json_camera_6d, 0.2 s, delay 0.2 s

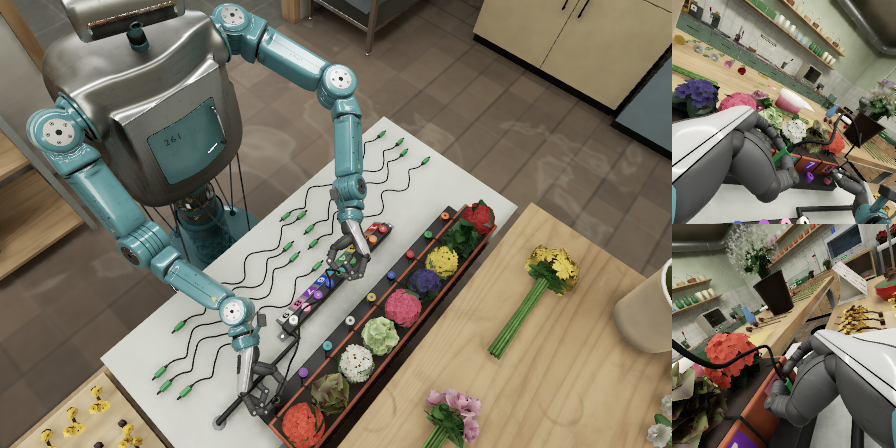R -126 393 941, 78 62 8, -53 72 -45, 7, tips 21 31 106, 18 63 108, 6 44 65. L 2 122 992, -59 80 -15, -80 -55 23, 1, tips 18 -35 105, 18 -58 107, 6 -44 63. Base. Camera 1945, 5 -50 -87
{"right": {"position": [-0.126, 0.393, 0.941], "rotation": [0.337, -0.307, -0.890, -0.528, 0.722, -0.448], "gripper": 0.007, "thumb": [0.021, 0.031, 0.106], "index": [0.018, 0.063, 0.108], "middle": [0.006, 0.044, 0.065]}, "left": {"position": [0.002, 0.122, 0.992], "rotation": [-0.098, -0.251, -0.963, -0.803, -0.551, 0.225], "gripper": 0.001, "thumb": [0.018, -0.035, 0.105], "index": [0.018, -0.058, 0.107], "middle": [0.006, -0.044, 0.063]}, "base": [0.000, 0.000, 0.000]}

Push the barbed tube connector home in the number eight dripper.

{"right": {"position": [-0.126, 0.393, 0.940], "rotation": [0.332, -0.308, -0.891, -0.528, 0.723, -0.446], "gripper": 0.003, "thumb": [0.018, 0.035, 0.106], "index": [0.018, 0.059, 0.108], "middle": [0.006, 0.044, 0.074]}, "left": {"position": [0.002, 0.122, 0.993], "rotation": [-0.097, -0.251, -0.963, -0.803, -0.552, 0.225], "gripper": 0.000, "thumb": [0.020, -0.049, 0.098], "index": [0.022, -0.045, 0.099], "middle": [0.006, -0.044, 0.063]}, "base": [0.000, 0.000, 0.000]}
